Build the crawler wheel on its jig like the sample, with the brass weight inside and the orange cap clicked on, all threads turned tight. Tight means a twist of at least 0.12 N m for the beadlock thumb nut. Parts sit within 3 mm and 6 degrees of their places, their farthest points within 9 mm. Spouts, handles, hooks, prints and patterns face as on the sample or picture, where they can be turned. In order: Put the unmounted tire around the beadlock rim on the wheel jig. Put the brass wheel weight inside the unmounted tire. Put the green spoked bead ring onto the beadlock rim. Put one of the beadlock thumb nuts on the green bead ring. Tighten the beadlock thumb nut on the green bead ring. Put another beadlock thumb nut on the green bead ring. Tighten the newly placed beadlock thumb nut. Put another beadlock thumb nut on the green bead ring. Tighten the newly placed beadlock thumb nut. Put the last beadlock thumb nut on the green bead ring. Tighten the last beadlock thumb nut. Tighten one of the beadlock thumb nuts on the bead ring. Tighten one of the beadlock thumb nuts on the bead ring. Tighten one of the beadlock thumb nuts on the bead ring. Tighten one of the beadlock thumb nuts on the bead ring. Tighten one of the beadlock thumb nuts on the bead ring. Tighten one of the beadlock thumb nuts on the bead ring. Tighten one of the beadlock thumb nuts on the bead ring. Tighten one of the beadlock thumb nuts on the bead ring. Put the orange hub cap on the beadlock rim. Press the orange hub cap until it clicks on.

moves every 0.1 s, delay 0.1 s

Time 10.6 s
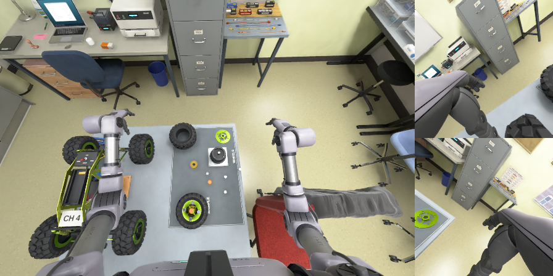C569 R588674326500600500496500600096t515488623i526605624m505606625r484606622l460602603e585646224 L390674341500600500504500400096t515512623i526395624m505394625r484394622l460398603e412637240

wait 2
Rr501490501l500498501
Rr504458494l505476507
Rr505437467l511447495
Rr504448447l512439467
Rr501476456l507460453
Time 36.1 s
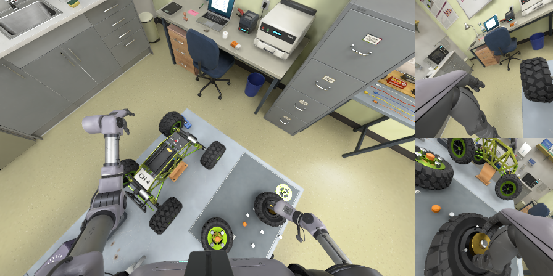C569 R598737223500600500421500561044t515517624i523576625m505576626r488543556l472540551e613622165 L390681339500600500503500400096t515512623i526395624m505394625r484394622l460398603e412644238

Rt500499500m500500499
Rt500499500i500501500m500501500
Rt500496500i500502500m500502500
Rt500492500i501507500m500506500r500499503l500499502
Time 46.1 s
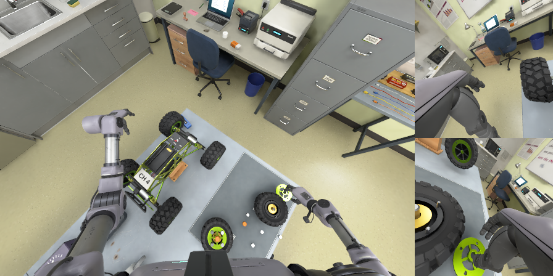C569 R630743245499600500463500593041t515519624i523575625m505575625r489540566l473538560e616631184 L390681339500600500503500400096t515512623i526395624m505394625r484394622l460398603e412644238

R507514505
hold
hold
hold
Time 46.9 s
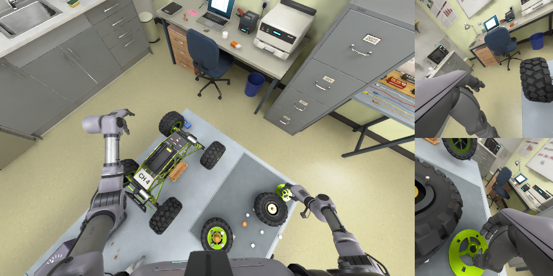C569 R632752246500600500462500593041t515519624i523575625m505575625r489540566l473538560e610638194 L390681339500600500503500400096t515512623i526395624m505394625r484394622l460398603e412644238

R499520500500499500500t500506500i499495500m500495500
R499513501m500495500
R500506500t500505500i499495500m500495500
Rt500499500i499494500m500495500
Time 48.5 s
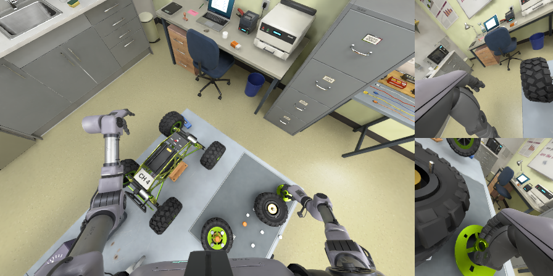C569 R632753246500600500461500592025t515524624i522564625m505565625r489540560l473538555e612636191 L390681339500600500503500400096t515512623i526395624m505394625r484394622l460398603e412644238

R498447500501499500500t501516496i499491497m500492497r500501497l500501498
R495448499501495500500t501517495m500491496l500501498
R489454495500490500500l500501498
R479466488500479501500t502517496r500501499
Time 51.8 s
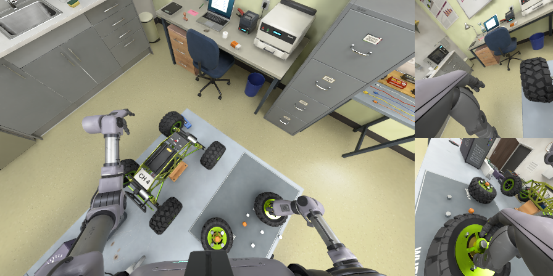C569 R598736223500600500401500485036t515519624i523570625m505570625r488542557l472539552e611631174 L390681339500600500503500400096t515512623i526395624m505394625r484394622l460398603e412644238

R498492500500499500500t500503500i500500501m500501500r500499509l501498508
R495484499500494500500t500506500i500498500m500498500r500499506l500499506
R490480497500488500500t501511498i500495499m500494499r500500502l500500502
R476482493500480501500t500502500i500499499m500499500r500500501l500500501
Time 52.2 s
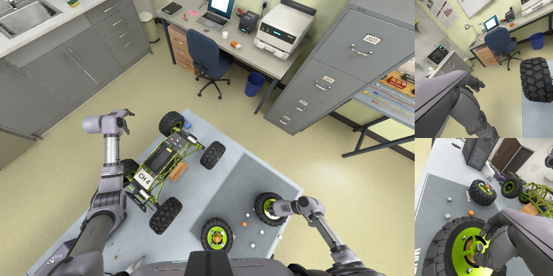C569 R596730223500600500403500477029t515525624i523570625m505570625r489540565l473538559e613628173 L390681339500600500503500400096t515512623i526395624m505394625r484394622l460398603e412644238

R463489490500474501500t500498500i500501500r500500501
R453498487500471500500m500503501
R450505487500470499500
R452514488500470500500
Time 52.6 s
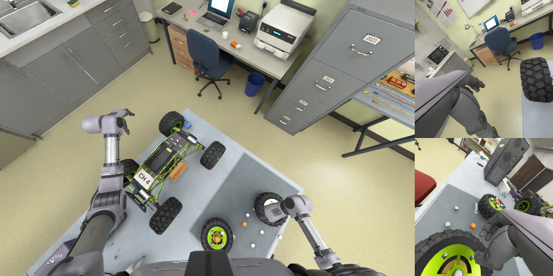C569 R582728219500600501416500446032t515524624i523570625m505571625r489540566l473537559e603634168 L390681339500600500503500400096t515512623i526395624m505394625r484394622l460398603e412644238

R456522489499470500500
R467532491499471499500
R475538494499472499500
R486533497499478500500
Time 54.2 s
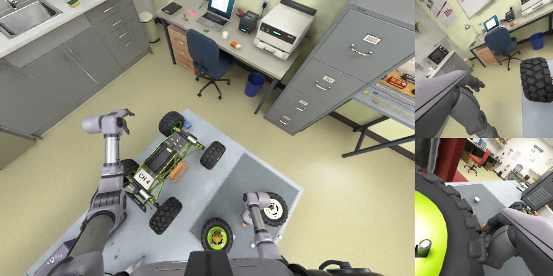C569 R565759213500600500460500408022t515528624i522565625m505565625r489540566l473538559e558655182 L390681339500600500503500400096t515512623i526395624m505394625r484394622l460398603e412644238

Rt500503500i500495500m500495500
Rt500504500i500495500m500495500
Rt500505500i500495500m500495500
Rt500502500i499495500m500495500
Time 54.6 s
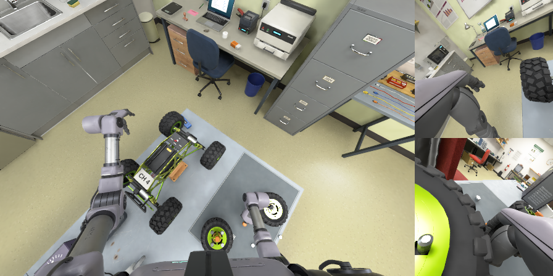C569 R565759213500600500460500408014t515531625i522560626m505559625r489540566l473538560e558655183 L390681339500600500503500400096t515512623i526395624m505394625r484394622l460398603e412644238

Rt500502499i500498499m500499499
Rt500509497i500496498m500497498r500500498l500500498
Rt501517495i500494497m500495497r500500497
R500499501t502519494i499492497m500493497r500500497l500500497
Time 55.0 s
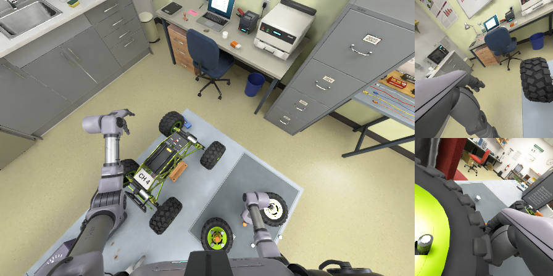C569 R565759213500600500460500408011t515532624i522559625m505558625r489540565l473538558e558655183 L390681339500600500503500400096t515512623i526395624m505394625r484394622l460398603e412644238

R500493501t502517494i499491497r500500497
R500484500t502516495m500492497r500500497l500500498
R500470499m500492496r500500497l500500498
R500459499t501515495r500500497l500500498
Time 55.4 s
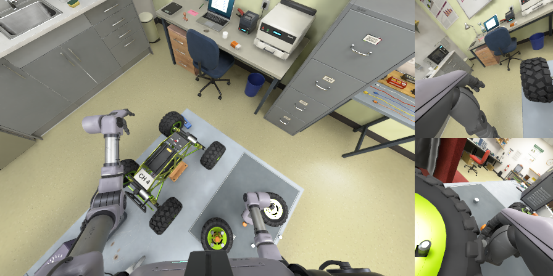C569 R565753213500600500460500408010t516534624i522559625m505558625r489540561l473538556e558654178 L390681339500600500503500400096t515512623i526395624m505394625r484394622l460398603e412644238

R500452500
R500453500r500501497l500501498
R500463500
R500475500
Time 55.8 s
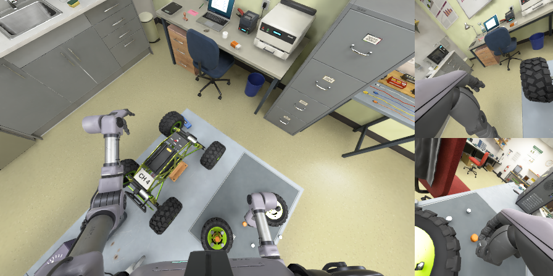C569 R565735213500600500460500408010t516534624i522559625m505558625r488541558l473538554e559650168 L390681339500600500503500400096t515512623i526395624m505394625r484394622l460398603e412644238

R500488500m500493497r500501499l500501498
hold
hold
Rr500501499l500501499
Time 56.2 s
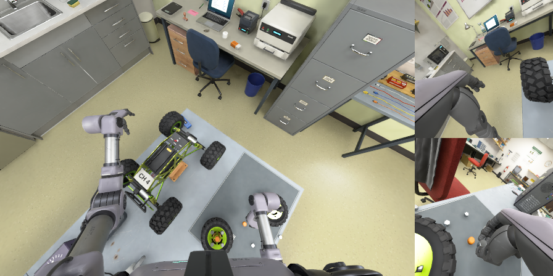C569 R565732213500600500460500408010t516534624i522559625m505558625r488542557l472539552e559649167 L390681339500600500503500400096t515512623i526395624m505394625r484394622l460398603e412644238

B500500499
B497504490
B493511475
B489519457
B485525443
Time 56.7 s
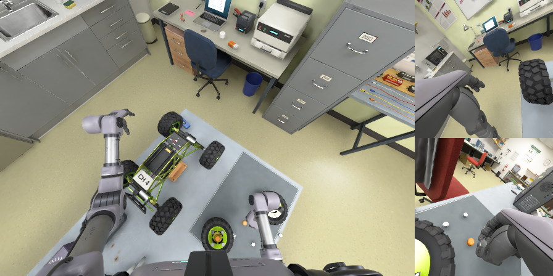C569 R564732210500600500458500409010t516534624i522559625m505558625r488543556l472540551e555649163 L392681341500600500500500400096t515512623i526395624m505394625r484394622l460398603e411644240

B483529433
B482530429
B483529432
B484526439
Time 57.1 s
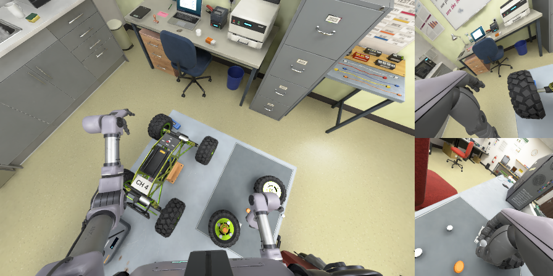C569 R564727209500600500455500411010t516534624i522559625m505558625r488543556l472540551e553645162 L396676345500600500498500400096t515512623i526395624m505394625r484394622l460398603e412639244

B488520454
R500500501 B492512471
hold
hold
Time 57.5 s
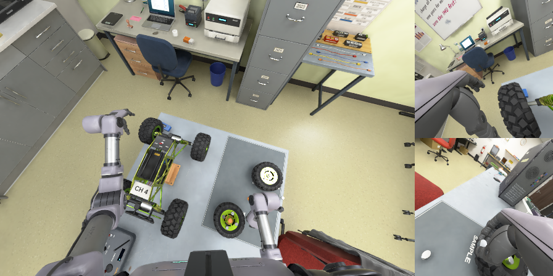C569 R561725211500600500460500408010t516534624i522559625m505558625r488543556l472540551e556642165 L387674338500600500503500400096t515512623i526395624m505394625r484394622l460398603e409637237

hold
hold
hold
hold
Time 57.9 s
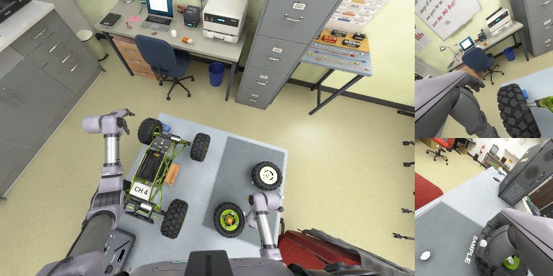C569 R562725212500600500461500408010t516534624i522559625m505558625r488543556l472540551e557642167 L386674337500600500504500400096t515512623i526395624m505394625r484394622l460398603e409637236

R501497501
R503494504
R509492513
R516492523500499500500
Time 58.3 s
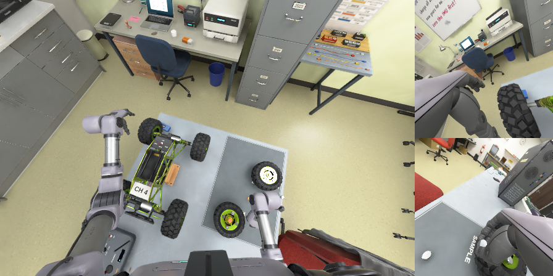C569 R563723214500600500461500408010t516534624i522559625m505558625r488543556l472540551e558643168 L386674337500600500504500400096t515512623i526395624m505394625r484394622l460398603e409637236

R524493534
R528496540500499500500
R532497544500499500500
R531497545500499500500
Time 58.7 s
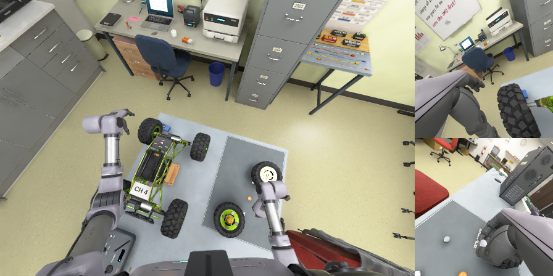C569 R574721229500600500462500407010t516534624i522559625m505558625r488543556l472540551e570646180 L386674337500600500504500400096t515512623i526395624m505394625r484394622l460398603e409637236

R531497543500499500500
R531498543500498500500
R531498543
R531497544
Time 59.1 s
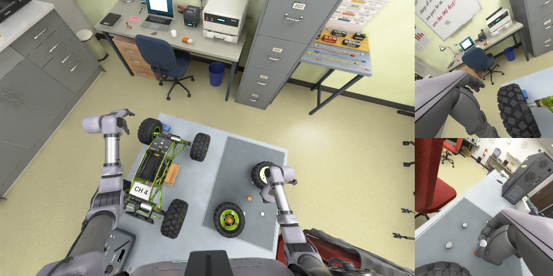C569 R587720247500600500464500407010t516534624i522559625m505558625r488543556l472540551e579647198 L386674337500600500504500400096t515512623i526395624m505394625r484394622l460398603e409637236

R529498542500499500500
R527500539
R521502530
R513502518501499500500
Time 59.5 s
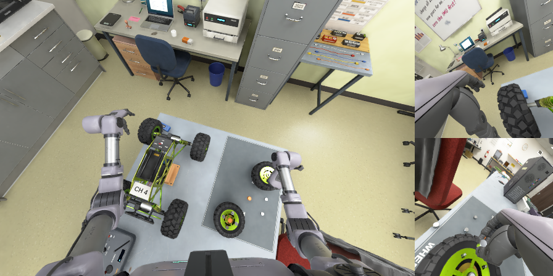C569 R598720263500600499465499406010t516534624i522559625m505558625r488543556l472540551e582646216 L386674337500600500504500400096t515512623i526395624m505394625r484394622l460398603e409637236

R506502508
hold
R500500500500500499500
hold
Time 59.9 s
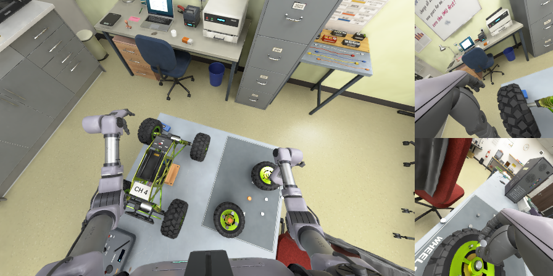C569 R599720265500600500466500406010t516534624i522559625m505558625r488543556l472540551e582646218 L386674337500600500504500400096t515512623i526395624m505394625r484394622l460398603e409637236

hold
R502502499500498500500
R504504498500496500500
R505507497500495500500
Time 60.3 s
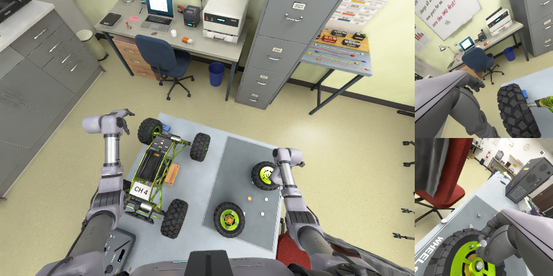C569 R600721264500600500468500405010t516534624i522559625m505558625r488543556l472540551e582646219 L386674337500600500504500400096t515512623i526395624m505394625r484394622l460398603e409637236

R505509497500495500500
R504511498
R502512499500498500500
R501510500t500515495
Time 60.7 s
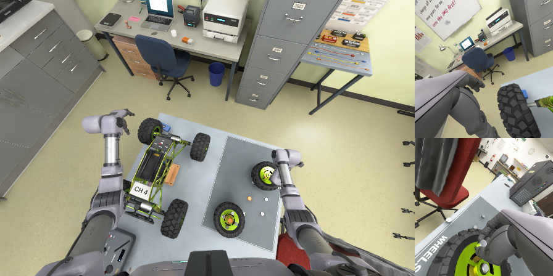C569 R602725264500600500473500404010t516534624i522559625m505558625r488543556l472540551e581646220 L386674337500600500504500400096t515512623i526395624m505394625r484394622l460398603e409637236

R500507500
hold
R500502500
hold
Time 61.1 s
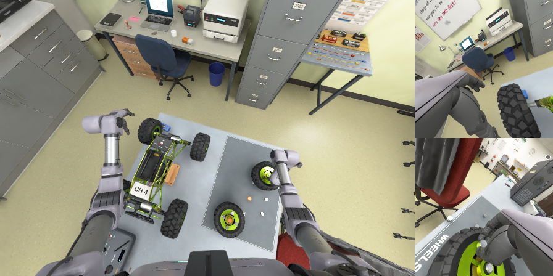C569 R602727264500600500473500404010t515534624i522559625m505558625r488543556l472540551e580646222 L386674337500600500504500400096t515512623i526395624m505394625r484394622l460398603e409637236

hold
R500500500500509500500
R500500499500519500500
R500501499501535500500
R500501499501549500500
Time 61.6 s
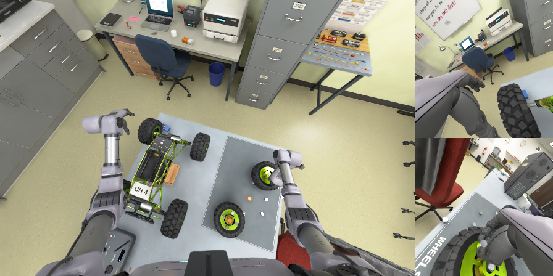C569 R602727264500600500449500414010t514534624i522559625m505558625r488543556l472540551e585644221 L386674337500600500504500400096t515512623i526395624m505394625r484394622l460398603e409637236

R500500499500557500500
R500500499500559501500
R500501499501560501500
R499500499501560500500
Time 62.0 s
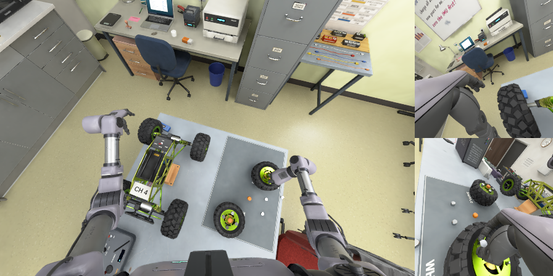C569 R601727263501600500402501478010t514534624i522559625m505558625r488543556l472540551e599638208 L386674337500600500504500400096t515512623i526395624m505394625r484394622l460398603e409637236

R499500500501559500500
R499501500501560501500
R500501500501559501500
R500501500501558500500
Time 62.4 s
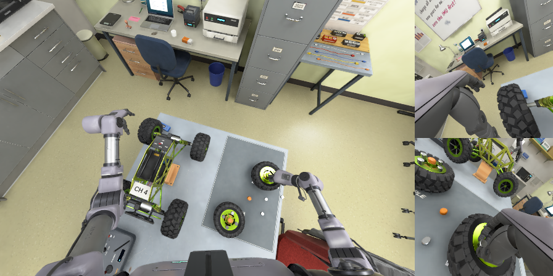C569 R607726263500600499418501557010t514534624i521559625m505558625r488543556l472540551e613629189 L393672337500600500504500400096t515512623i526395624m505394625r484394622l460398603e415635236

R500501499501553499500
R500501499501547499500t503515495
R500501500501543499500
R500501500501542499500
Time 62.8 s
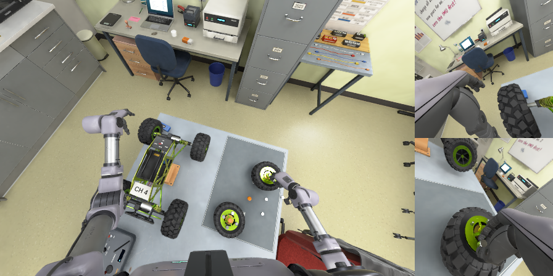C569 R601727263500600499473501596010t515534624i522559625m505558625r488543556l472540551e598633175 L386674337500600500504500400096t515512623i526395624m505394625r484394622l460398603e409637236

R499501500501539499500
R499501500501540499500
R499501500501540499500
R499501500500541499500
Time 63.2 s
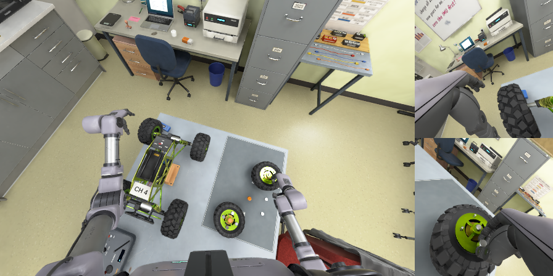C569 R601727264499600500528500596010t516534624i522559625m505558625r488543556l472540551e584638171 L386674337500600500504500400096t515512623i526395624m505394625r484394622l460398603e409637236

R499501501500543499500
R500501501500550499500
R500501501500556499500
R500501501500558499500
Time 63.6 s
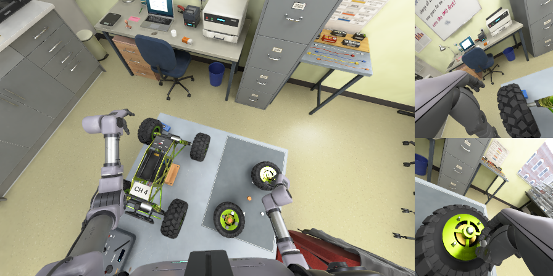C569 R607726263499600500583501556010t516533624i521559625m505558625r488543556l472540551e577643176 L393672337500600500504500400096t515512623i526395624m505394625r484394622l460398603e415635236

R500501501499558499500
R500500501499560499500
R500500501499560499500
R500501500499559499500
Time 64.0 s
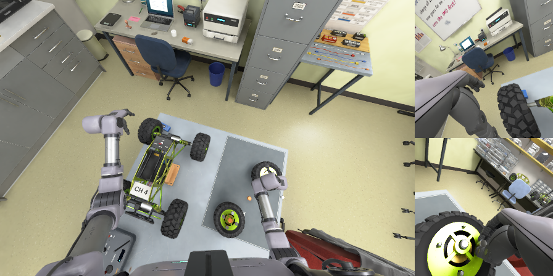C569 R601728264500600501598501478010t516533624i521559625m505558625r488543556l472540551e563650193 L386674337500600500504500400096t515512623i526395624m505394625r484394622l460398603e409637236

R501501500499560500500
R501500500499560500500
R500500500498553500500t500510497i500495498m500496498
R500500500498541500500t500502500i500499500m500499500
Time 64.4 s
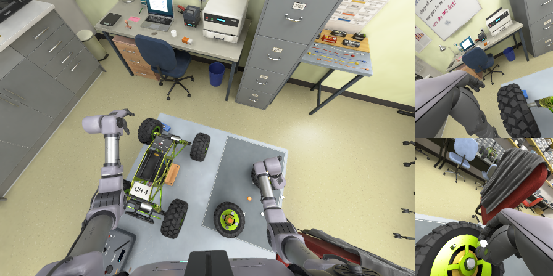C569 R602728264501600501551501414010t516533624i521559625m505558625r488543556l472540551e567650212 L386674337500600500504500400096t515512623i526395624m505394625r484394622l460398603e409637236

R500500500499522501500t500499500i500501500m500501500
R500500500499501501500
R500499500500480500500m500499500
R499499500500460500500m500499500
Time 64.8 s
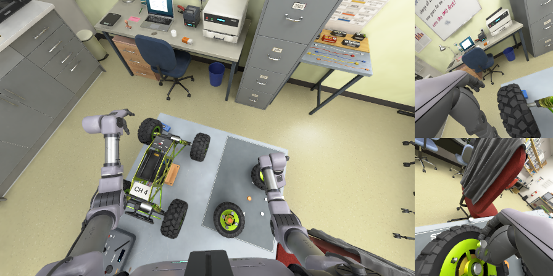C569 R608726263500600500545500411013t515532624i522561625m505560625r488543556l472540551e574648213 L393672337500600500504500400096t515512623i526395624m505394625r484394622l460398603e415635236

R499499500500448500500t501497500i500503500m500502500
R499498501500443500500t500494500i501507500m500508499r500499503l500499502
R500498500500441499500i501508500m500509499r500498506l501498505
R500498500501441499500t499497500i500504500m500507500r500497507l501498506
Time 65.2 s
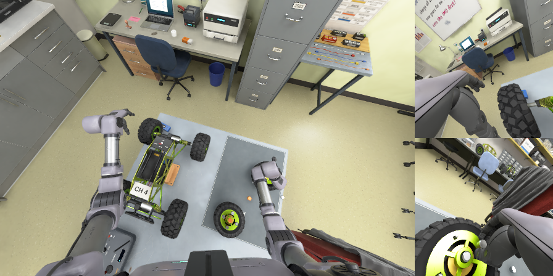C569 R601727264500600499595500467024t516527624i522566625m505565624r488542559l473539553e563651197 L386674337500600500504500400096t515512623i526395624m505394625r484394622l460398603e409637236

R499499499501440500500m500502501r500499506l500499505
R499499499501441500500i500499500r500500504l500500504
R500500499501442500500t500501500r500500503l500500502
R500500499501441500500m500499500
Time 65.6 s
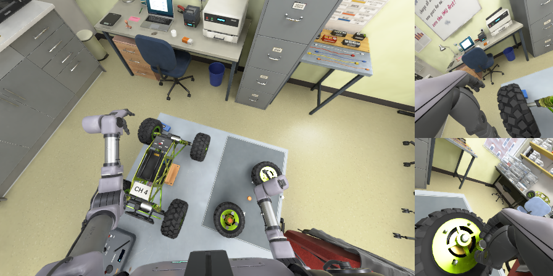C569 R601727264500600499588500548026t515526624i522567625m505568625r489540565l473538559e569646178 L386674337500600500504500400096t515512623i526395624m505394625r484394622l460398603e409637236

R500499499501443501500
R500499499501450501500l500500501
R500499500501455501500
R501500500500458501500
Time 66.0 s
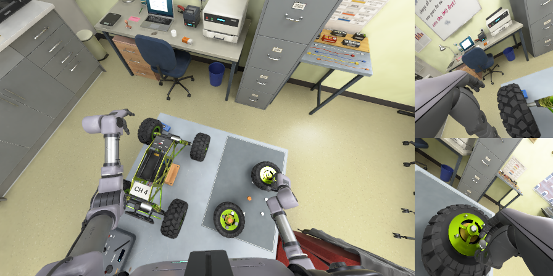C569 R607725263500600499534500594025t515527624i522567625m505567625r489540566l473538560e588637170 L393672337500600500504500400096t515512623i526395624m505394625r484394622l460398603e415635236

R501499500500460501500
R501500500500460500500
R501500499500460500500
R500500500500459501500
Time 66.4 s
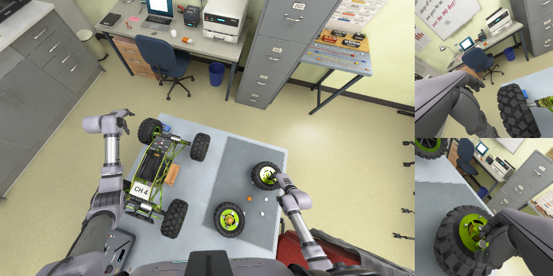C569 R601727263501600500478501598025t515527624i522567625m505567625r489540566l473538560e596633174 L386674337500600500504500400096t515512623i526395624m505394625r484394622l460398603e409637236

R500499500499458501500
R500499500499453501500
R500499500499447502500
R500499500499442502500
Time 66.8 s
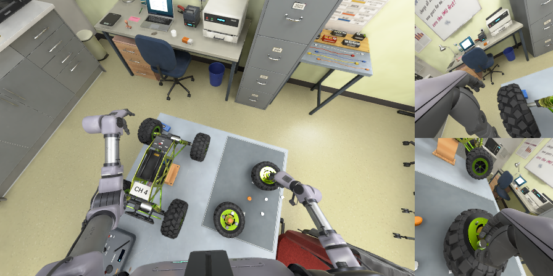C569 R608725262502600500424501565023t515528624i522567625m505566625r489540566l473538560e613628185 L393672337500600500504500400096t515512623i526395624m505394625r484394622l460398603e415635236

R500499501499440502500
R500499501499440501500
R500499500498440501500
R500500500498440500500
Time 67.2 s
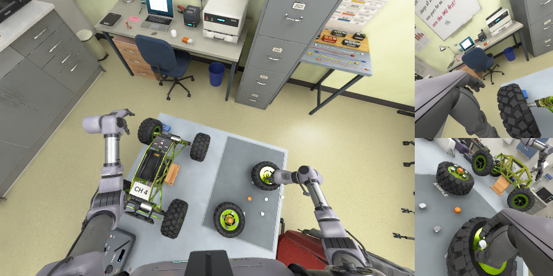C569 R608725262500600502401501487024t515527624i522567625m505567625r489540566l473538560e608635204 L393672337500600500504500400096t515512623i526395624m505394625r484394622l460398603e415635236

R500500501498440500500m500499500
R500501501498441499500t500503500i500496500m500496500
R500501500498442499500t500504500i500495500m500495500
R499501500498451499500t500504500m500495500
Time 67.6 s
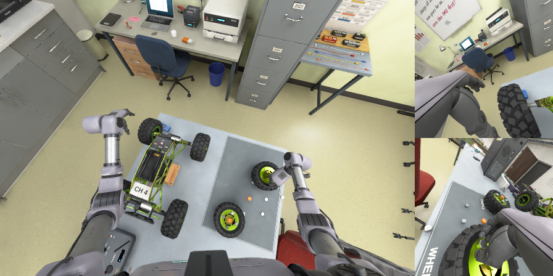C569 R602727263499600501443501418019t515529624i522564625m505564625r489540566l473538560e587644219 L386674337500600500504500400096t515512623i526395624m505394625r484394622l460398603e409637236

R499500501499466499500t500504500i500495500m500495500
R500500500499482499500t500501500i500495500m500495500
R500500500499492499500t500499500i500495500m500495500
R500500500t500502499i500499499m500499499
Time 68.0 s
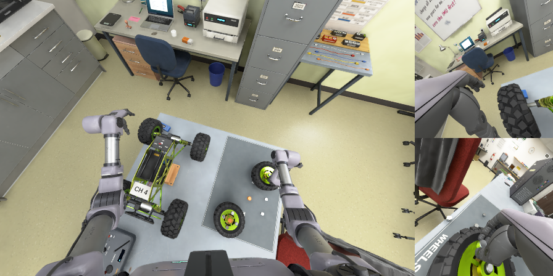C569 R601727263499600500473500404014t516530625i522560626m505559626r489540566l473538560e580646221 L386674337500600500504500400096t515512623i526395624m505394625r484394622l460398603e409637236

Rt500510497i500497498m500498498r500500499l500500498
Rt501517495i500494498m500495497r500500497
R500500500500506500500t501518495i499493498m500493497l500500497
R500500500500515500500t501516495i499492498r500500497
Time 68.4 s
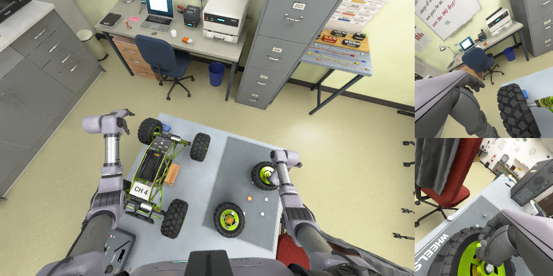C569 R601728264500600500470500404011t515533624i522560625m505559625r489540563l473538558e580646222 L386674337500600500504500400096t515512623i526395624m505394625r484394622l460398603e409637236

R501500499500530500500m500492497r500500497l500500498
R500500499500546500500i499492497l500500498
R500500499500556500500r500500497l500500498
R500500499500558500500
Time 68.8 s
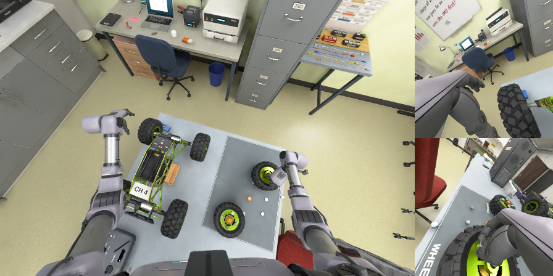C569 R602728263501600500424501435010t515534624i521559625m505559625r489540560l473538555e591642217 L386674337500600500504500400096t515512623i526395624m505394625r484394622l460398603e409637236

R500500500501560501500m500491496r500501497l500501498
R500500500501560501500
R500500500501559500500
R499500500501559500500t502515495r500501498l500501498
